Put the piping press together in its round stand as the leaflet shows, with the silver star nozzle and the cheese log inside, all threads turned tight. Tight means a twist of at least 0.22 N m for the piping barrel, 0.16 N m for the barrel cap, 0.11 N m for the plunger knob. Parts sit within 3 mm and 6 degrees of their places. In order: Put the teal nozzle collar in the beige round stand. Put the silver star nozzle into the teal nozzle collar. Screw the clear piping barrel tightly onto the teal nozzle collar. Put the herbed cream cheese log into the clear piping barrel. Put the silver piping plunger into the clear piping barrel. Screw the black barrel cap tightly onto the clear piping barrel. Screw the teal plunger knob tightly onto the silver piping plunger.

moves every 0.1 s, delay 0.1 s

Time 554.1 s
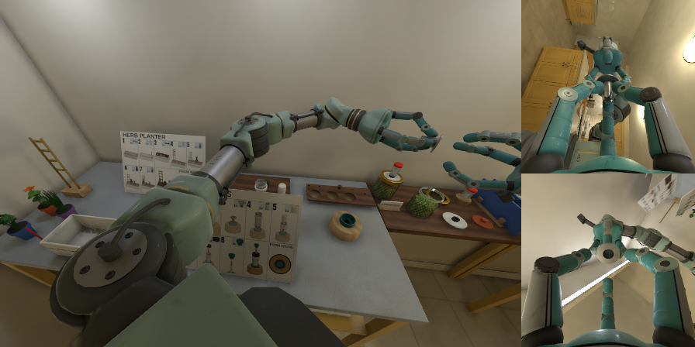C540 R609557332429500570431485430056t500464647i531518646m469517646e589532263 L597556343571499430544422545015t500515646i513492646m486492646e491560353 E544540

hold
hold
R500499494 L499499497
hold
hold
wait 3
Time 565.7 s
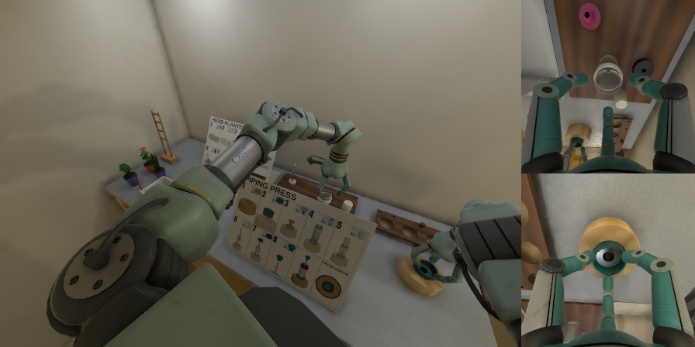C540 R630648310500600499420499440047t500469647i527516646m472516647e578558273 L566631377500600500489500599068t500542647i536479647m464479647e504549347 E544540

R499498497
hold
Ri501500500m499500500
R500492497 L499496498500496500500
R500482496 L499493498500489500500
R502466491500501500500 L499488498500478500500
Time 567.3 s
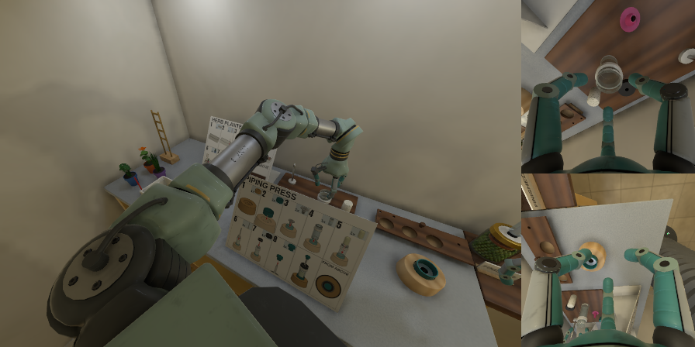C540 R643609279500600500409500458055t500464647i531518647m469518647e578522266 L565630377500600499421500561068t500542647i536479647m464479647e504549347 E544540

R519466449500510500500
R515473459500508500500e517484481
R511480470e514488484
R507486481500503500500
R503492489
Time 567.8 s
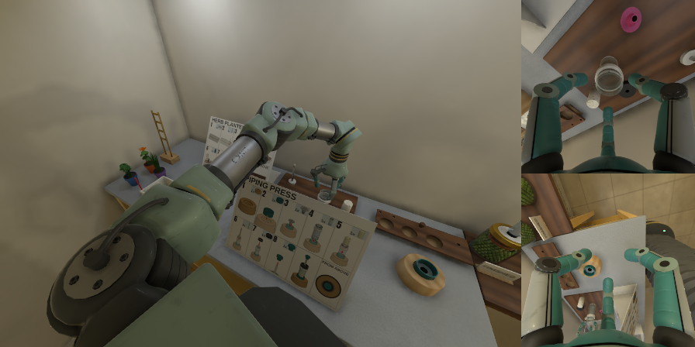C540 R651596259500600500404500470055t500464647i531518647m469518647e584512257 L565631377500600499421500561068t500542647i536479647m464479647e504549348 E544540

hold
R499498498
hold
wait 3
R500499500 L498498499
hold
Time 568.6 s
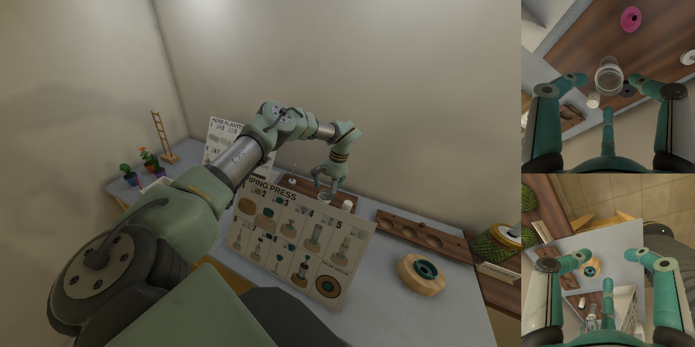C540 R651594257500600500404500472055t500464647i531518647m469518647e585510256 L565631377500600499421500561068t500542647i536479647m464479647e504549348 E544540

hold
hold
hold
L499506499
L499514499501500500500
L498522499
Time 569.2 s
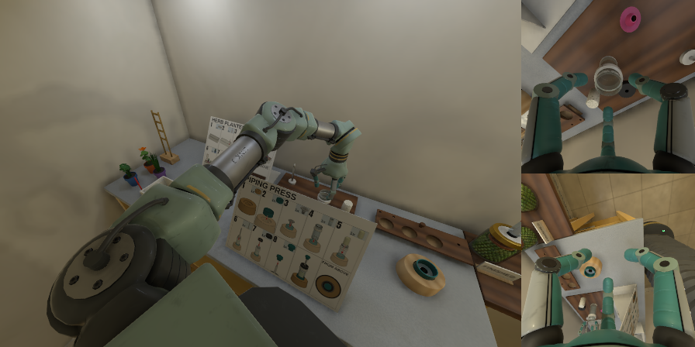C540 R652594257500600500404500472055t500464647i531518647m469518647e585510256 L565631378500600500421500561068t500542647i536479647m464479647e504550348 E544540

L498525499t500496500i496502500m504502500
L498523499t500492500i494504500m506504500
L499519498t500493499i491505498m509505498
Lt500497500i497502500m502501500
Lt500495500m504502500
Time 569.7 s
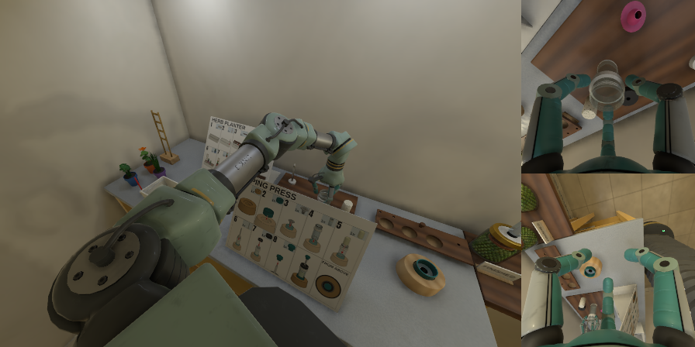C540 R652594257500600500404500472055t500464647i531518647m469518647e585510256 L565641378500600500421500561056t500536647i531482647m469482646e506556347 E544540

L498501498t500491498i489506497m511506497
Lt500481494i476514490m523513491
Lt500476490i468518483m531518484
L499499498t500478491i471517485m528516486
Lt500480492i473515487m527515487
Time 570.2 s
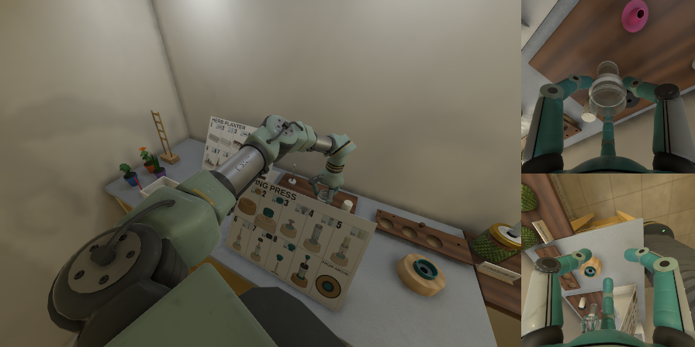C540 R652594257500600500404500472055t500464647i531518647m469518647e585510256 L565643378500600500421500561050t500532646i529483646m471484646e506557347 E544540

Lt500481493i474515488m525514488
Lt500482493i475514489m525513489
hold
Lm524513489
Li476514489
L498493499
L498482499
L494465501500499500500
L488449504500497500500
L477439510500494500500
L467437516500492500500
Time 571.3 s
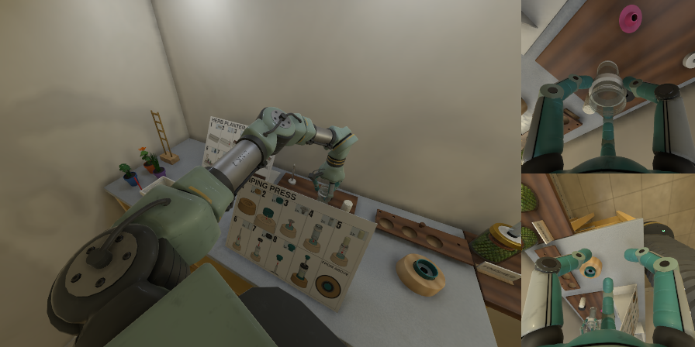C540 R652594257500600500404500472055t500464647i531518647m469518647e584510255 L564634378500600500420500560050t500532646i529484646m472484646e503551348 E544540

L458441521500490500500
L453447524499488500500
R499499499 L453454524499488500500
L457462522499489500500
L465469518500491501500
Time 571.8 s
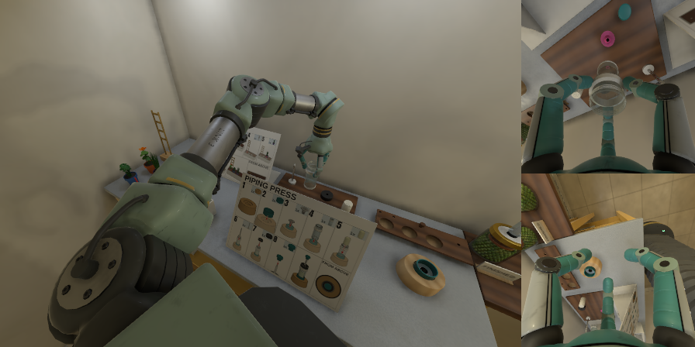C540 R652594257500600500404500472055t500464647i531518647m469518647e585510256 L548610388501600500412501548050t500532646i529484646m472484646e487536352 E544540

L474477512500493501500
L483484507
L491491502500498500500t500482494i475513489m525512489
hold
hold
